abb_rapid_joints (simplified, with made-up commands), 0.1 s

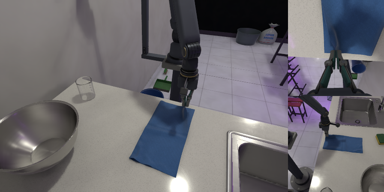R joints 15 25 36 127 -20 33 33, 423 106 956, 0 7 -100, 5 -100 -7, 2. Camera 964 140 1413, -72 -30 -63, -38 93 -1
MoveAbsJ [14.6,25.3,35.9,126.7,-20.5,32.5,32.7], v10, fine, tool0;
g_MoveTo 1.9;

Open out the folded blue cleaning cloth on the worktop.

MoveAbsJ [23.6,23.5,41.4,125.8,-16.9,35.7,20.3], v400, fine, tool0;
g_MoveTo 0.4;
